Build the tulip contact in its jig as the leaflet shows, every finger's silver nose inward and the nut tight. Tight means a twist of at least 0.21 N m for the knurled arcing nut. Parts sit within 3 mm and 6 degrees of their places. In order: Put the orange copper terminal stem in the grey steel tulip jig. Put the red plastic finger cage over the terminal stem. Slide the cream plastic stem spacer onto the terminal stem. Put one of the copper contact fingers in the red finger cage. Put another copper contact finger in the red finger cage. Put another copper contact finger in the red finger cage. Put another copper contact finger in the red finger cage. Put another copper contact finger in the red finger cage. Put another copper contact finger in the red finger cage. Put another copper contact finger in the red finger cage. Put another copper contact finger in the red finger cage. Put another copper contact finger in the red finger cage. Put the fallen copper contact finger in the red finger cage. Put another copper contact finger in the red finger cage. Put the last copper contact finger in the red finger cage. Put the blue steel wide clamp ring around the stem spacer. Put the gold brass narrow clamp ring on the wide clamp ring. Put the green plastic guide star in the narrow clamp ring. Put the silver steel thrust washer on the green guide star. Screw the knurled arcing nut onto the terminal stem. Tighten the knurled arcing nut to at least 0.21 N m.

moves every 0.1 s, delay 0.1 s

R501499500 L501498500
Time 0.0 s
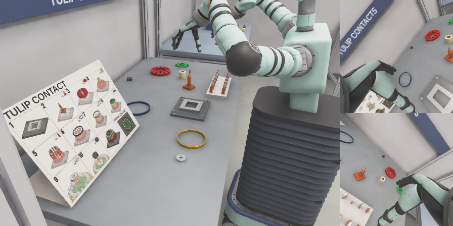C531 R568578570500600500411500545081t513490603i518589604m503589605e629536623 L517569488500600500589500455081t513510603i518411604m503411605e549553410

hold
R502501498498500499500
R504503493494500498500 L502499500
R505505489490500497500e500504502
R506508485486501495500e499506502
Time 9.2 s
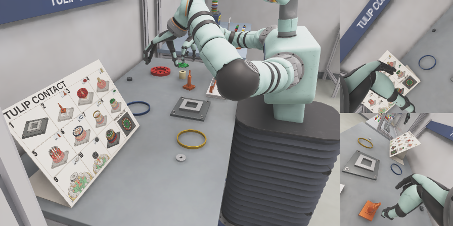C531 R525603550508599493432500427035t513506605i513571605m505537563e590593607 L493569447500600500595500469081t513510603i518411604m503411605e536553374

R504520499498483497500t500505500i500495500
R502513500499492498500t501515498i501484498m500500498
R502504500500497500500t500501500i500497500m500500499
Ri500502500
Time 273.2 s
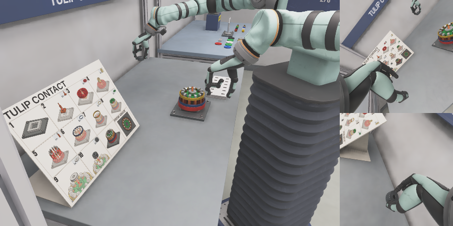C531 R466591531500600500402500478014t513521605i513558605m505538552e553538573 L532573398500600499594500467025t513487604i513434606m505464562e605519338

R513499492500492500500
R526501484500483500500
R537500477501472500500
R545499471500462499500
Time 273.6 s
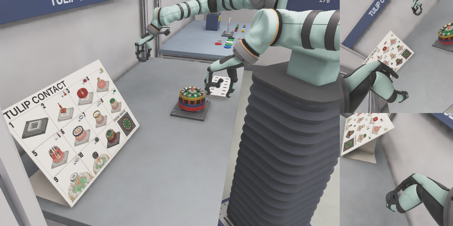C531 R473592526500600500408500461014t513521605i513558605m505538552e557536576 L531573398500600500594500467025t513487604i513434606m505464562e605519337

R548498470500457499500e510499506
R547498471500455499500e506507502
R544498472499454499500e501512498
R542498473499454499500
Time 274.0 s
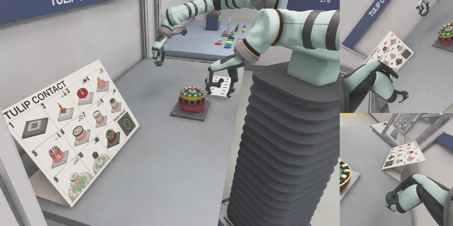C531 R493593513500600501450501413014t513521605i513558605m505538552e560537577 L532572398500600500594500467025t513487604i513434606m505464562e605519337

R540499474499454499500
R539500474500453499500
R537501476500454499500
R535504478500454499500
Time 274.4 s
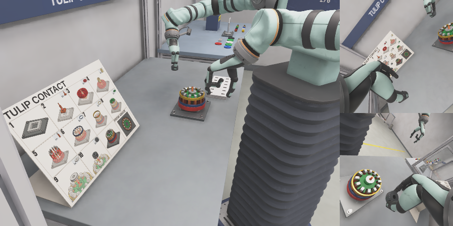C531 R510594502500600501518501402014t513521605i513558605m505538552e554543572 L532572398500600499594500467025t513487604i513434606m505464562e605519338

R532509480500454499500
R528513482500455499500
R522516486500461499500
R515519490500469500500
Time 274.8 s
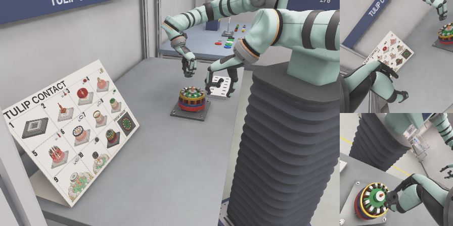C531 R522599494500600501575500434014t513521605i513558605m505538552e545550562 L532572398500600499594500467025t513487604i513434606m505464562e605519338

R509517495500480500500
R505512498500490500500
R502506500500496500500
hold
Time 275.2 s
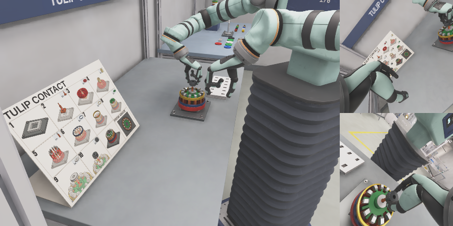C531 R525606492500600500590500456014t513521605i513558605m505538552e543554558 L532572398500600500594500467025t513487604i513434606m505464562e605519337

hold
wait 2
R501499500
hold
hold
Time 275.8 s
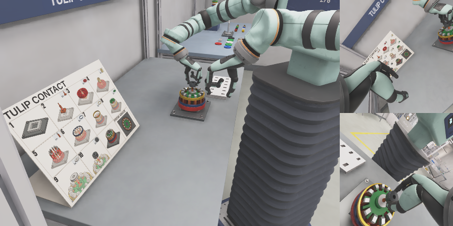C531 R525607492500600500590500457014t513521605i513558605m505538552e543554558 L532572398500600500594500467025t513487604i513434606m505464562e605519337

hold
R501499502499499499500
R501500504496500497500
R501501504495500497500
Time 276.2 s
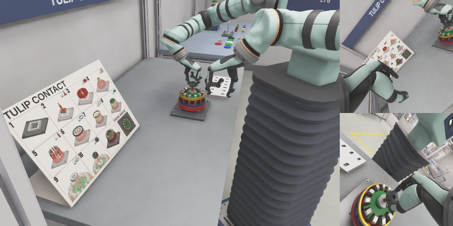C531 R525607493503600498590497457014t513521605i513558605m505538552e544555558 L532572398500600500594500467025t513487604i513434606m505464562e605519337

R501502502497500498500
R502503500
R502503499
R501504499
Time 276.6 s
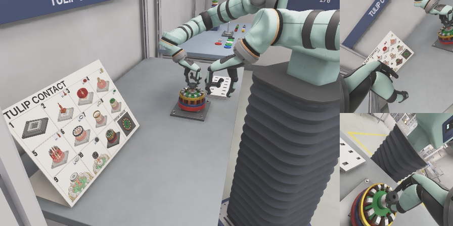C531 R525609493505600495590494457014t513521605i513558605m505538552e545556558 L532572398500600500594500467025t513487604i513434606m505464562e605519337

R501504500
R502503500
R502503500e503507498
R501502500
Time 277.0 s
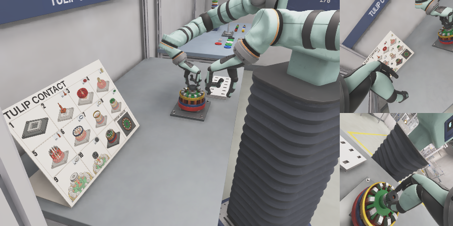C531 R525612493504600495590494457014t513521605i513557605m505538552e546558558 L532572398500600500594500467025t513487604i513434606m505464562e605519337

hold
hold
R502500500
R502501500
R501501500
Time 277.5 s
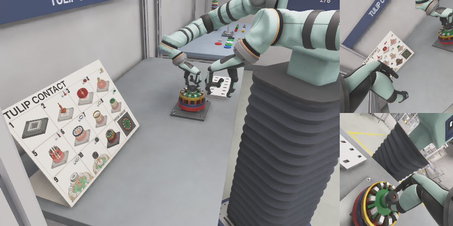C531 R525612493504600495590494457014t513521604i513558605m505538552e546558557 L532572398500600500594500467025t513487604i513434606m505464562e605519337

R501501500
R502501500
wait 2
R502499499504524502500
R503497498507548503500i502489497
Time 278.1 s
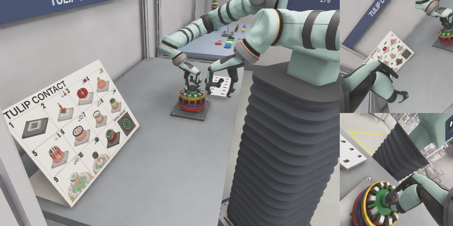C531 R525612493503600496588495452014t513521604i513557605m505538552e548558560 L532573398500600500594500467025t513487604i513434606m505464562e605519338

R503497499504556502500
R502498499501557501500e540502527
R502498499500558501500
R502498499500558501500e541507517
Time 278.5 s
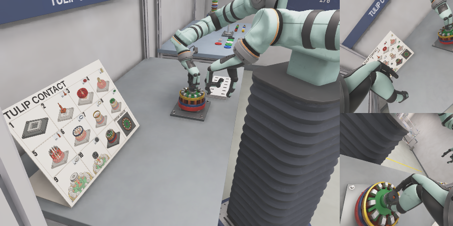C531 R525612493501600502522501402015t512520605i514557605m505538552e564558571 L532572398500600500594500467025t513487604i513434606m505464562e605519337

R502498499499557501500e542518507
R502498499499557501500t504511498e545532495
R501498499500557501500e546546479
R501498499500558501500
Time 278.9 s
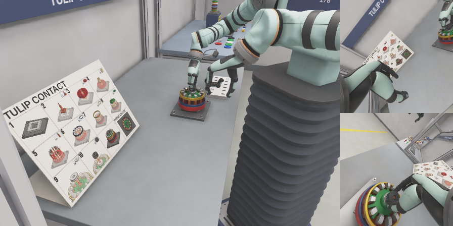C531 R525612492502600501440502420014t511520604i514557605m505538552e583571569 L532572398500600500594500467025t513487604i513434606m505464562e605519337

R501498499500559502500e541556445
R501498499501558502500
R501498499501558501500
R501498498501558500500e518532416
